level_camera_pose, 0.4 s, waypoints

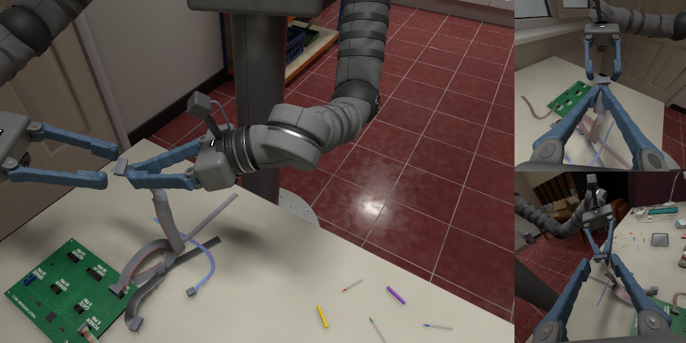R -241 371 384, 96 28 -2, -4 8 -100, 41. L -187 387 376, -94 35 7, 10 9 99, 0. Camera 593, -1 71 70, 100 1 0
R440593346596528498496508400041 L453597344406535507510509599000

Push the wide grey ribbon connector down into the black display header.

R443594346595531503498515401041
